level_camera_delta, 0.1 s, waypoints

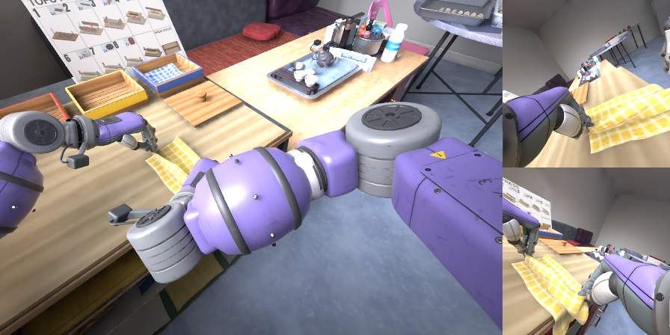R -100 389 275, -13 90 41, 36 -34 87, 0, tips 10 50 122, 22 46 124, 2 53 128, -13 47 121. L -248 389 389, 21 95 22, -54 30 -79, 0, tips 10 -49 122, 22 -48 125, 1 -53 127, -12 -46 122. Base. Head 0 50. Camera 435, 0 77 64, 100 0 0

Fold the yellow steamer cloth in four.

R500502499499500500500t511533477i497477487m503483490r500501500 L500503499500500500500t511464477i496524487m504517491 B500500499 E496501
